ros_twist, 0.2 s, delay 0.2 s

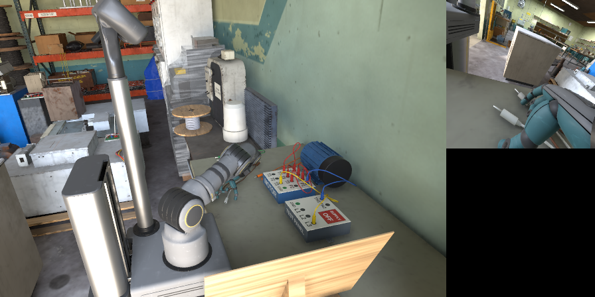R 270 386 14, -16 -34 -93, -90 43 0, 46, tips 13 -1 103, 13 78 103, 5 37 63. Base. Camera 35 -741 764, 19 89 -41, 97 -23 -6

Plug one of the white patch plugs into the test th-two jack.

twist: {linear: {x: 0.000, y: 0.000, z: 0.000}, angular: {x: 0.00, y: 0.00, z: 0.00}}
gripper: {position: 0.023}
thumb: {thumb_x: 0.007, thumb_y: 0.024, thumb_z: 0.001}
index: {index_x: 0.005, index_y: -0.031, index_z: 0.002}
middle: {middle_x: 0.000, middle_y: 0.000, middle_z: 0.000}
cmd_vel: {linear: {x: 0.000, y: 0.000}, angular: {z: 0.00}}
